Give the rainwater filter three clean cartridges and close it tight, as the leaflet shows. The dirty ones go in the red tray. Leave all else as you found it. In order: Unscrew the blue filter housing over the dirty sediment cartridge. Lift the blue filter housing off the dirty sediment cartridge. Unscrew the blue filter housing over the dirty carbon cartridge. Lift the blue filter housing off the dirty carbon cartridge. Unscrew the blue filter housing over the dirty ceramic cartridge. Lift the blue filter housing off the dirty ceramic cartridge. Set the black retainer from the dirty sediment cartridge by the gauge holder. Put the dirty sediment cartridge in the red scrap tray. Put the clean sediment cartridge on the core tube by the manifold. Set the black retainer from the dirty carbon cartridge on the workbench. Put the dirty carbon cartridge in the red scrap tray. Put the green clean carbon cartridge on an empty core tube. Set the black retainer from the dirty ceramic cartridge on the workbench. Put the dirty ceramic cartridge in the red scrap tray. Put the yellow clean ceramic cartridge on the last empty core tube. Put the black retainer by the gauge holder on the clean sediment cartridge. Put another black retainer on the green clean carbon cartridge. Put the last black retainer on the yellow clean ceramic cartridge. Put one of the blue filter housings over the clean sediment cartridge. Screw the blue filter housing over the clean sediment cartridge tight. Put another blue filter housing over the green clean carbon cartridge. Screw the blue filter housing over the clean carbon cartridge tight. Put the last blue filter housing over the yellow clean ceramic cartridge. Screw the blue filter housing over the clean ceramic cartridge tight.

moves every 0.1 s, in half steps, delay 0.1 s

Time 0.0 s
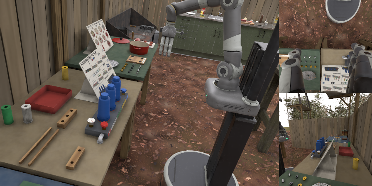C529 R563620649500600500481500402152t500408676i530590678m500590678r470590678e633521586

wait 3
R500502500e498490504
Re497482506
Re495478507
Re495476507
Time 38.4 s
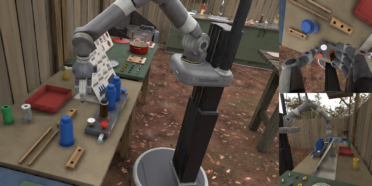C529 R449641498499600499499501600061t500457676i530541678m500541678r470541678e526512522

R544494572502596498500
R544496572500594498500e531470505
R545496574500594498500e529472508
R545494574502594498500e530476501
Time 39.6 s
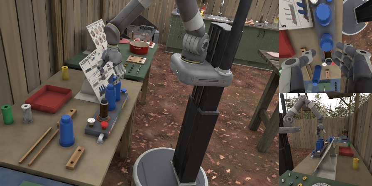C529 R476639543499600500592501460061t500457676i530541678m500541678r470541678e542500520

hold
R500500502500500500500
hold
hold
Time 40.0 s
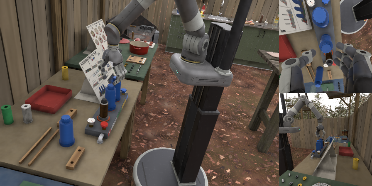C529 R476639543500600500591500459061t500457676i530541678m500541678r470541678e542500520

R500522498t500502500i500497500m500497500r500498500e488518483
R500544498t500503500i500499500m500498500r500499500e477534468
R500548498t500502500i500497500m500497500r500498500e475538466
R500540498t500503500i500499500e479532470
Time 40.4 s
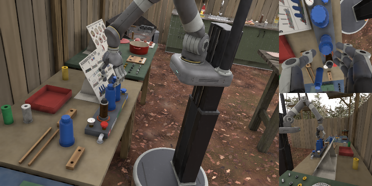C529 R476647543500600500591500459058t500459676i530540678m500540678r470540678e538506514

R502522502t500501500m500499500
Ri500499500
R500500500
R500500500
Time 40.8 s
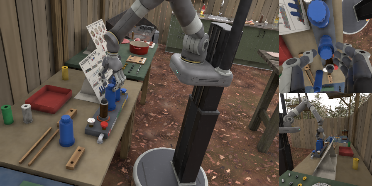C529 R476650543500600500591500459056t500459676i530539678m500539678r470539678e537509512

Rt500504500i500496500m500495500r500496500
Rt500512500i500488500m500487500r500488500
hold
Rt500512500i500488500m500487500r500488500
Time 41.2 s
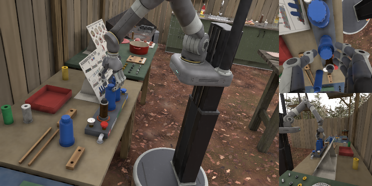C529 R476650543500600500591500459041t500467676i530530678m500531679r470531678e537509512

Rt500501500i500501500m500498499r500501500
Rt500505498i500500499m500495498r500500499
Rt500515494i500496498m500490496r500496498
Rt500524490i500489496m500484495r500489496
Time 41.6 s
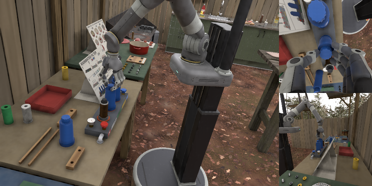C529 R476650543500600500591500459038t500470676i530528677m500531679r470528677e537509512

R500500500502492500500
R500498498502456500500t500523492i500491498m500480495r500491498
R502498498500416500500t500522492m500478494
R504498498498398500500i500496500r500496500
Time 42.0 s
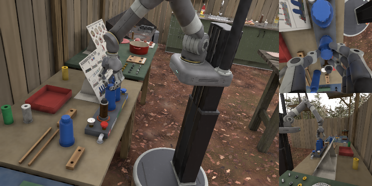C529 R476650543500600500600500492035t500474674i530516674m500532679r470516674e536507516

R504498498500394500500t500522492i500497500m500476494r500497500
R506498499500394502500
R506498499500396502500
R506498501500396500500
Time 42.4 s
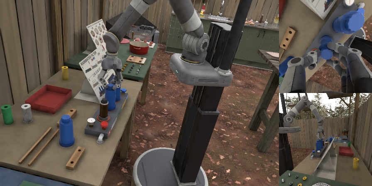C529 R476650542500600500581500559035t500474675i530513674m500532679r470514674e535502526

R504498502500396500500
R504498504500396500500
R505498506500396500500
R503498506498396500500t500523491i500498500m500474493r500498500
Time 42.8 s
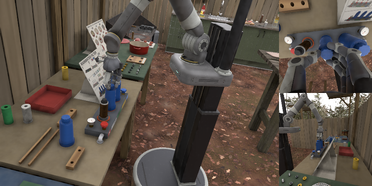C529 R476650541500600501504499600035t500474675i530513674m500532679r470513674e534500535

R503498506498396500500
R501498506500394500500
R501500506500394500500
R499498506498396498500
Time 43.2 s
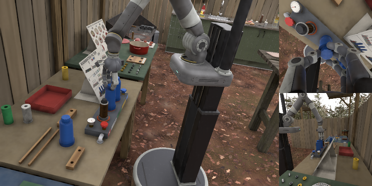C529 R477650542500600501438499578034t500474675i530511674m500532679r470512674e533498543

R499498506498396498500
R497500506500394500500
R497498506500396500500e494502547
R494498505500396498500
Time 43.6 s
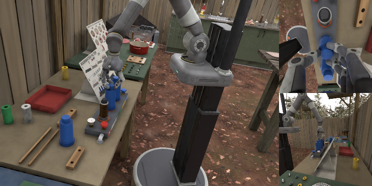C529 R478649542499600501400499510035t500474675i530511674m500532679r470512674e532498552

R494500503500394498500
R494500501500394500500
R494498501500396500500
R494498499500396498500
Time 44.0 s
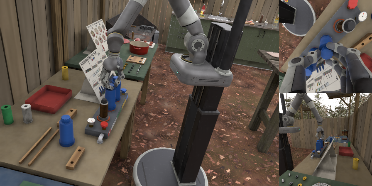C529 R478649543499600500424500435035t500474675i530511674m500532679r470512674e531499561

R494500499500394498500
R496500496500394498500
R496498496502396500500
R496500496502396500500
